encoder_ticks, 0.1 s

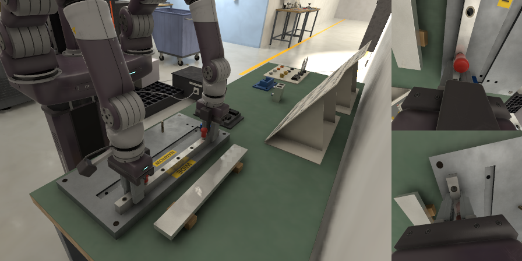R joints 2 48 8 102 0 22 -93, 465 -204 22, -1 0 -100, -100 -1 1, 19. L joints -9 42 20 94 0 24 -80, 463 123 21, 0 0 -100, -100 -1 0, 19. Torso joints 801. Base. Camera 799 -440 453, -48 69 -54, 80 60 5
2073,2594,2142,3204,2050,2303,992,19,1942,2531,2273,3115,2046,2323,1137,19,801,0,0,2048

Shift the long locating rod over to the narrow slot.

2072,2554,2133,3223,2049,2332,994,0,1943,2490,2263,3137,2045,2350,1137,0,801,0,0,2048
